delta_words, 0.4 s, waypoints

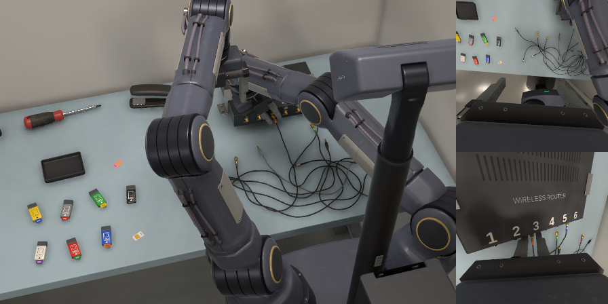R 96 1411 1355, 45 89 11, 86 -47 22, 16. L -44 1099 1101, 0 100 0, 97 0 24, 110. Camera 1446, -1 75 66, 100 1 0

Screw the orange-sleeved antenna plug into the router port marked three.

R right 1 away 1 tipnear 2 tipleft 8 close 16 L right 0 tipaway 0
